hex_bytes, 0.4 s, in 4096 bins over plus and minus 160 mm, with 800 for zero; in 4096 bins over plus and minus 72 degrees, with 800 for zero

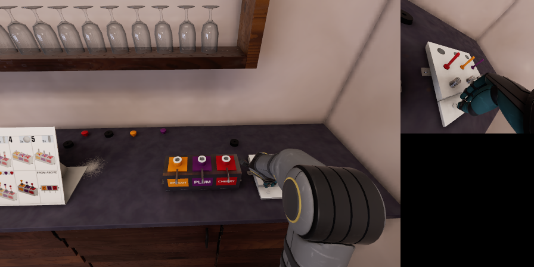R 266 603 435, 0 100 0, 84 0 55, 6, tips 13 29 104, 17 47 105, 3 49 105. Base. Camera 662, 0 63 78, 100 0 0

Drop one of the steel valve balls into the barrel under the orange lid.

9A264E46580480D78DFFF8008008008027F47FD800800800800800800
